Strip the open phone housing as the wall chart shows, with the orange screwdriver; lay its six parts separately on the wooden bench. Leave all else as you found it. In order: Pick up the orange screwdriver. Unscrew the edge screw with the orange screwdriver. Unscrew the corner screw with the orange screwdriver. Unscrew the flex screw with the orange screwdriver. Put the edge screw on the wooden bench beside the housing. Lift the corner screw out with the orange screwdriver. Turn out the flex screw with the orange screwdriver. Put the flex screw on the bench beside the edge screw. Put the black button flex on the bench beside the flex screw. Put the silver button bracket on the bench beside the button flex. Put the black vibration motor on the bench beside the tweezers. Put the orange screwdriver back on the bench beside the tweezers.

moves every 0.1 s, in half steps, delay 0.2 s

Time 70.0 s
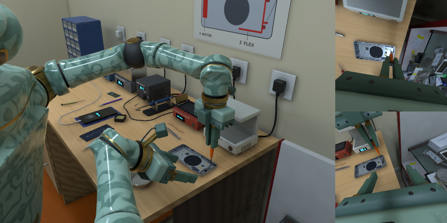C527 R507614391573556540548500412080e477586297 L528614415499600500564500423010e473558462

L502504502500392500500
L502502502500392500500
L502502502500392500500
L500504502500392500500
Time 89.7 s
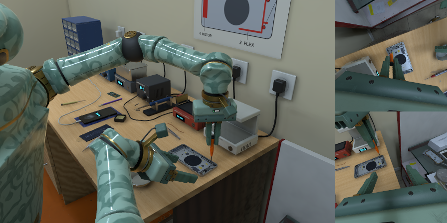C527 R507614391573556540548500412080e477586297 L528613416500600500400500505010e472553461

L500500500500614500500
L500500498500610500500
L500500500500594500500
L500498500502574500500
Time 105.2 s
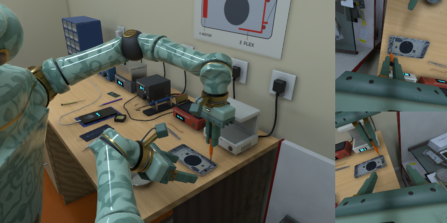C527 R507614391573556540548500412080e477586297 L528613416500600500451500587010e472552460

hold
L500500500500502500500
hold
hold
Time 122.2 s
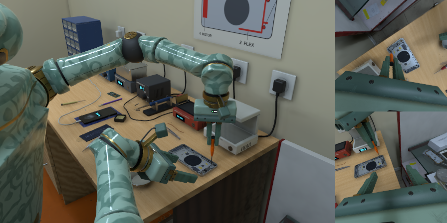C527 R507614391573556540548500412080e477586297 L529614418500600500400500505010e472554461

L500506500500388500500
L500506502500388500500
L500506502502386500500
L500506502502386500500
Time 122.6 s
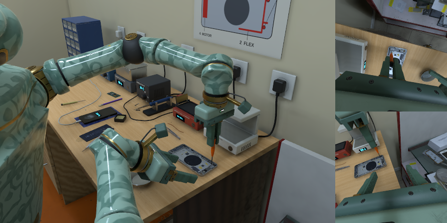C527 R507614391573556540548500412080e477586297 L529614417500600499428499431010e472555462

L500506502502386502500
L500506502500386502500
L500506502502388500500
L498504502502386500500
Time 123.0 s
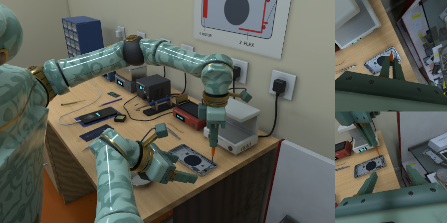C527 R507614391573556540548500412080e477586297 L529614417500600499502499400010e472556462

L498504502502386502500
L500504502500388502500
L500504500500388502500
L500504502500386500500
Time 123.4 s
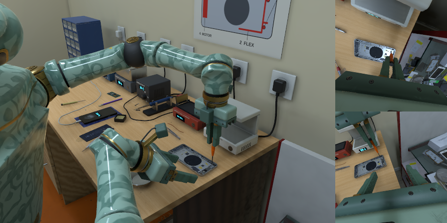C527 R507614391573556540548500412080e477586297 L529614417500600500574500433010e473558463

L500504502500388500500
L500504502500388502500
L500502500500388502500
L498502500502386502500
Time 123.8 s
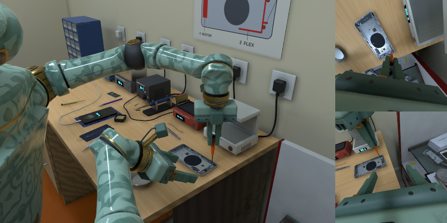C527 R507614391573556540548500412080e477586297 L529614418500600499600500508010e473560463

L498502500500396500500
L498502500500416500500
L500502500500442500500
L500502500500472500500
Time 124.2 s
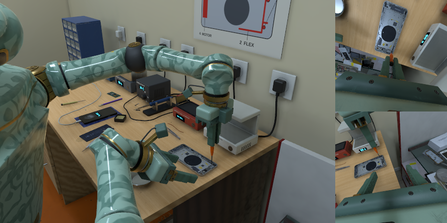C527 R507614391573556540548500412080e477586297 L529614418500600500566500575010e473562463

hold
hold
hold
hold
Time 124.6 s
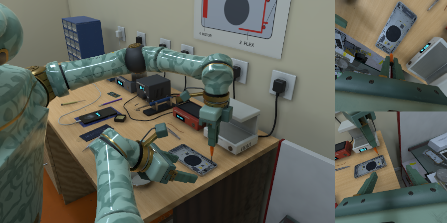C527 R507614391573556540548500412080e477586297 L529614418500600500550500587010e473563463

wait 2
L500498500
L500496500500508500500
L500496500500546500500
L498496498500588500500
L498498500500610500500
L498500500500614500500
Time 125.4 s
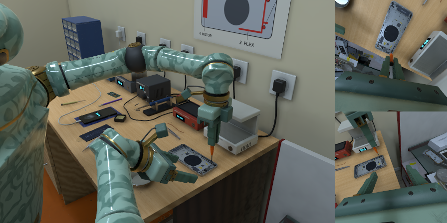C527 R507614391573556540548500412080e477586297 L529614418500600500567500574010e473562463

L500498500500612500500
L500498498500614500500
L500498498500612500500
L498498500500614498500
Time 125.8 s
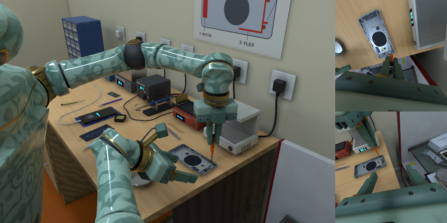C527 R507614391573556540548500412080e477586297 L529613418500600500600500501010e473560463

L498498502500614498500
L498500502500614500500
L500500500500614500500
L500498500500612500500
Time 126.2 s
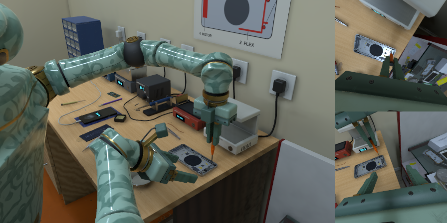C527 R507614391573556540548500412080e477586297 L529613418500600500569500428010e473558463

L500498500500612500500
L500498500500612500500
L500500500500614500500
L500500502500612500500
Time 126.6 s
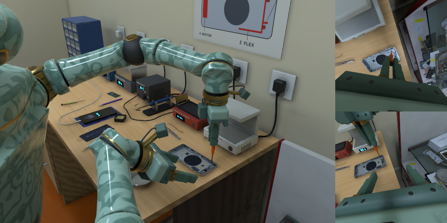C527 R507614391573556540548500412080e477586297 L529613418500600500494500400010e472556462

L500498502500612500500
L500498500500614500500
L500500500500614500500
L500500500500612500500
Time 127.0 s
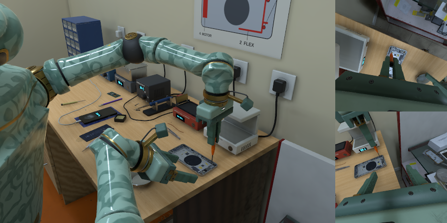C527 R507614391573556540548500412080e477586297 L529613418500600500423500436010e472554461

L500500500500614500500
L500498500500614500500
L500498500500612500500
L500500500500612500500
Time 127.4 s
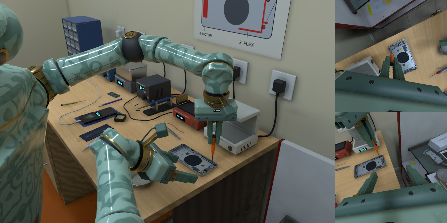C527 R507614391573556540548500412080e477586297 L529613418500600500401500513010e472553461

L500500500500614500500
L500500500500610502500
L500498498500594502500
L500498498500574500500
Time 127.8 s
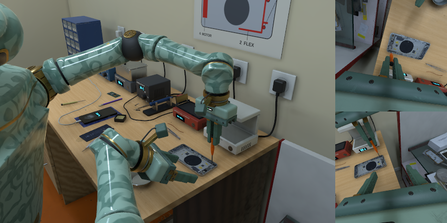C527 R507614391573556540548500412080e477586297 L529613418500600500441500581010e472552461

L500500500500542500500
L500500502500516500500
L500500500500502500500
hold
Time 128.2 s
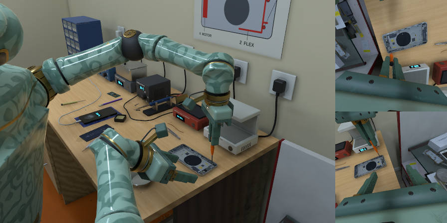C527 R507614391573556540548500412080e477586297 L530613418500600500482500598010e472552460

L498498500
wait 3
L500500500
L498502500
L496504500500476500500
L498504500500432500500
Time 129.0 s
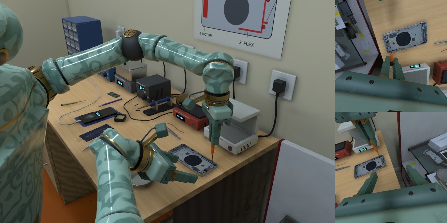C527 R507614391573556540548500412080e477586297 L530613418500600500482500598010e472552460

L500504500500400500500
L500504500500388500500
L498504500500386500500
L498506500500386500500
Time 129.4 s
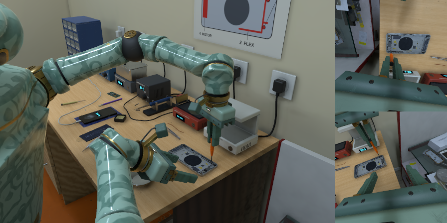C527 R507614391573556540548500412080e477586297 L529614418500600500444500583010e472553461

L498506500500388500500
L498506500500388500500
L500506502500386500500
L500506502500386500500
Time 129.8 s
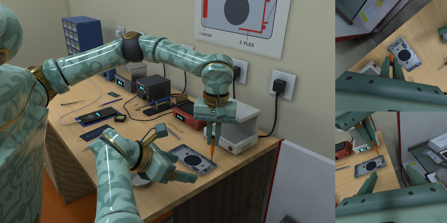C527 R507614391573556540548500412080e477586297 L529614418500600500401500515010e472554461

L500506502500386500500
L500506502502386500500
L500506502502386500500
L500506502502386500500
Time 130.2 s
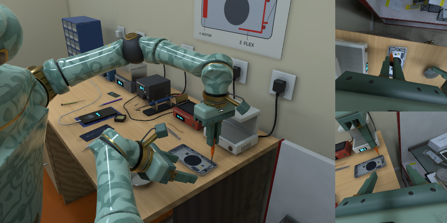C527 R507614391573556540548500412080e477586297 L529614418500600499421499438010e472555462

L500506502502388500500
L500506502502386502500
L498506502502388502500
L498506502502386502500
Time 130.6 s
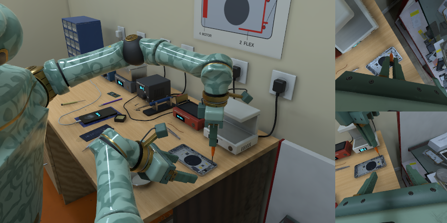C527 R507614391573556540548500412080e477586297 L529614417500600499492499400010e472556462

L498506502500386502500
L500504502500386502500
L500504502502388502500
L500504502502388502500
